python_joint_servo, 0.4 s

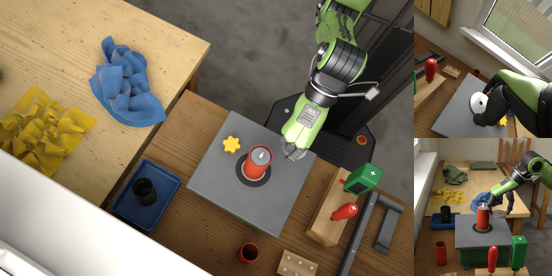R joints -1 7 127 -89 12, 446 -195 1025, 1 0 -100, 99 -16 0, 32, tips 15 14 124, 15 78 125, 6 44 64, -10 42 57. Torso joints 872. Base. Camera 798 -294 1775, -36 -11 -93, -39 92 4
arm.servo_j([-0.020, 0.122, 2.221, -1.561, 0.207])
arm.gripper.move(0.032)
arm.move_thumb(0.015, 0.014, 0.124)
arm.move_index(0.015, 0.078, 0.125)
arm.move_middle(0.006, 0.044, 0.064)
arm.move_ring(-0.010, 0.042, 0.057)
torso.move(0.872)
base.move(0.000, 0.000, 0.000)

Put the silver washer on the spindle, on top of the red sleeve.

arm.servo_j([0.179, 0.247, 2.153, -1.734, 0.414])
arm.gripper.move(0.017)
arm.move_thumb(0.016, 0.028, 0.122)
arm.move_index(0.016, 0.064, 0.123)
arm.move_middle(0.006, 0.045, 0.063)
arm.move_ring(-0.010, 0.043, 0.056)
